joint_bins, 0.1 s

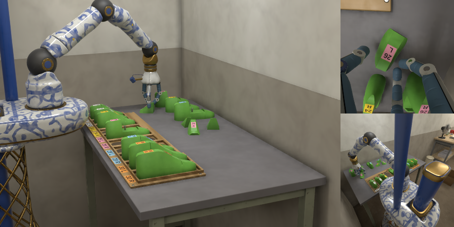R joints -19 51 6 82 -6 48 -36, 564 207 892, -1 0 -100, 46 89 -1, 42, tips 0 -64 146, 10 6 146, -10 6 147. Torso joints 590. Base. Camera -111 -1886 1456, 33 90 -27, 94 -35 -2

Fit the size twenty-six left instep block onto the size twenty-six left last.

128 130 128 129 128 125 128 75 128 128 128 128 128 128 128 128 128 128 128 128 128
